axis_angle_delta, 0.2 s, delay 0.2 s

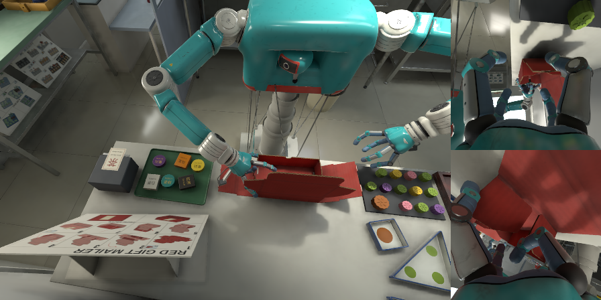R 479 -129 36, 1 69 -72, -100 2 1, 126, tips 0 -81 116, -17 0 79, 0 69 124, -66 0 123. L 406 218 100, 14 -64 -76, 65 63 -41, 78, tips 0 46 123, 46 0 123, 0 -46 123, -46 0 123. Base. Camera 815 -180 732, -52 -9 -85, -11 99 -4

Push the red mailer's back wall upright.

right position: 0.0 0.0 0.0; gripper: 12.1; thumb: 0.0 0.1 0.1; index: 0.0 0.0 0.0; middle: 0.0 -0.5 0.1; ring: 0.1 0.0 -0.1
left position: -0.2 0.8 -0.5; rotation: -0.78 0.62 0.05 1.6; gripper: 7.9; thumb: 0.0 0.0 0.1; index: 0.0 0.0 -0.1; middle: 0.0 0.0 0.0; ring: -0.1 0.0 0.0
